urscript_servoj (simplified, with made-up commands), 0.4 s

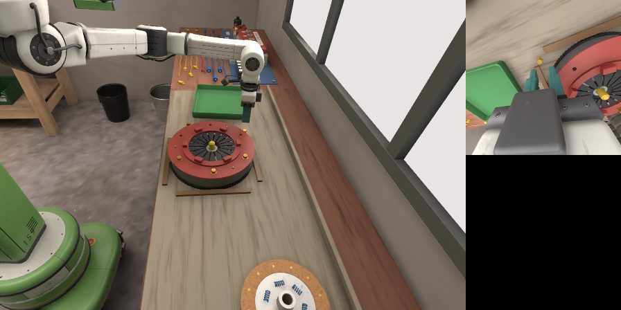R joints -66 75 87 69 -75 -87 2, 836 272 127, 0 0 -100, -8 -100 0, 24. Torso joints 546. Base. Camera 750 -564 696, 4 73 -68, 100 0 6
servoj([-1.1579, 1.3078, 1.5144, 1.2031, -1.3034, -1.5241, 0.0369])
rq_move(190)
set_torso([0.546])
set_base([0.000, 0.000, 0.0000])

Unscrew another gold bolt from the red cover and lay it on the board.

servoj([-1.1294, 1.3403, 1.5649, 1.3450, -1.3450, -1.5204, 0.7224])
